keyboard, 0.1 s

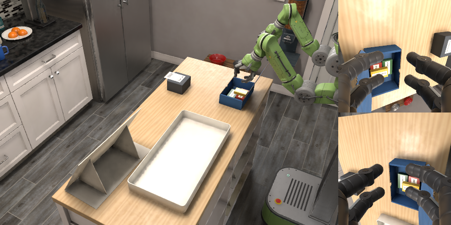R 550 969 1778, -39 91 15, 79 41 -46, 29, tips 19 -23 147, 18 23 146, -18 23 147, -18 -23 147. L 368 972 1460, -32 91 27, -79 -41 46, 30, tips 18 23 147, 18 -23 146, -18 -23 146, -18 23 147. Base. Camera 2133, 0 64 77, 100 1 0

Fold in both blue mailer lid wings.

R> d9 f14 s12 k1 L> d15 f13 s2 l1 x1
